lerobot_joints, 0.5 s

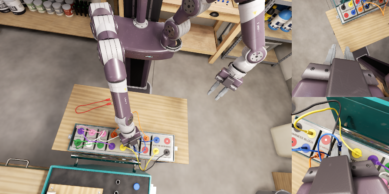R joints -20 71 -4 76 -134 -8 125, 629 45 67, 45 27 -85, 53 -85 1, 11. L joints 46 18 1 117 -142 -46 73, 383 386 296, 38 -25 -89, -56 -83 -1, 30. Torso joints 810. Base. Camera 706 28 873, -42 6 -90, -8 99 11
{"right_j1.pos": -20.3, "right_j2.pos": 71.0, "right_j3.pos": -3.9, "right_j4.pos": 76.4, "right_j5.pos": -134.3, "right_j6.pos": -7.8, "right_j7.pos": 124.6, "right_grip.pos": 12, "left_j1.pos": 46.5, "left_j2.pos": 17.5, "left_j3.pos": 0.8, "left_j4.pos": 117.0, "left_j5.pos": -142.3, "left_j6.pos": -46.2, "left_j7.pos": 72.6, "left_grip.pos": 32, "t1.pos": 809.7, "forward.pos": 0.0, "left.pos": 0.0, "turn_left.pos": 0.0}

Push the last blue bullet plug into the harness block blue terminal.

{"right_j1.pos": -20.4, "right_j2.pos": 73.3, "right_j3.pos": -9.3, "right_j4.pos": 76.4, "right_j5.pos": -157.0, "right_j6.pos": -13.2, "right_j7.pos": 147.0, "right_grip.pos": 0, "left_j1.pos": 46.5, "left_j2.pos": 17.4, "left_j3.pos": 0.8, "left_j4.pos": 117.0, "left_j5.pos": -142.3, "left_j6.pos": -46.3, "left_j7.pos": 72.6, "left_grip.pos": 32, "t1.pos": 809.5, "forward.pos": 0.1, "left.pos": -0.1, "turn_left.pos": 0.0}
